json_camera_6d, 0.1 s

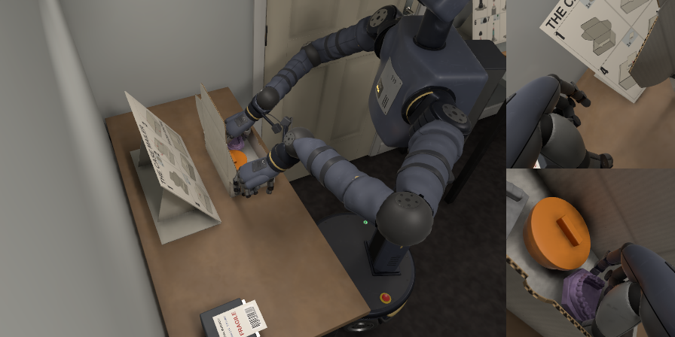R -66 -95 1455, -17 43 89, -86 38 -34, 43, tips 15 8 124, 15 86 125, 7 45 63, -10 43 55, -22 42 51. L 0 59 1085, -1 66 75, 100 -2 4, 47, tips 15 -5 124, 15 -89 125, 6 -43 74, -10 -41 66, -21 -39 60. Base. Camera 1068, 1 -66 -75
{"right": {"position": [-0.066, -0.095, 1.455], "rotation": [0.481, 0.821, -0.306, -0.861, 0.377, -0.342], "gripper": 0.043, "thumb": [0.015, 0.008, 0.124], "index": [0.015, 0.086, 0.125], "middle": [0.007, 0.045, 0.063], "ring": [-0.010, 0.043, 0.055], "little": [-0.022, 0.042, 0.051]}, "left": {"position": [0.000, 0.059, 1.085], "rotation": [-0.041, -0.753, 0.657, 0.999, -0.023, 0.036], "gripper": 0.047, "thumb": [0.015, -0.005, 0.124], "index": [0.015, -0.089, 0.125], "middle": [0.006, -0.043, 0.074], "ring": [-0.010, -0.041, 0.066], "little": [-0.021, -0.039, 0.060]}, "base": [0.000, 0.000, 0.000]}

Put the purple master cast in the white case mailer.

{"right": {"position": [-0.065, -0.083, 1.462], "rotation": [0.482, 0.821, -0.306, -0.860, 0.376, -0.345], "gripper": 0.028, "thumb": [0.015, 0.024, 0.123], "index": [0.016, 0.072, 0.124], "middle": [0.007, 0.045, 0.063], "ring": [-0.010, 0.043, 0.056], "little": [-0.022, 0.042, 0.051]}, "left": {"position": [0.000, 0.059, 1.085], "rotation": [-0.041, -0.753, 0.657, 0.999, -0.023, 0.036], "gripper": 0.047, "thumb": [0.015, -0.005, 0.124], "index": [0.015, -0.088, 0.125], "middle": [0.006, -0.043, 0.074], "ring": [-0.010, -0.041, 0.066], "little": [-0.021, -0.039, 0.060]}, "base": [0.000, 0.000, 0.000]}
